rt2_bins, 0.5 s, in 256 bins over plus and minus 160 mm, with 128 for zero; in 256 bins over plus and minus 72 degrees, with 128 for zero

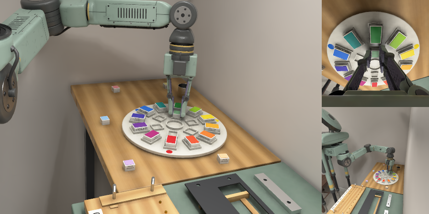R 686 132 39, -3 -14 -99, 87 -49 4, 19. Camera 291 -616 438, 38 82 -43, 92 -38 8

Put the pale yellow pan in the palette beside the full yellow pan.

0 128 128 128 128 128 128 182
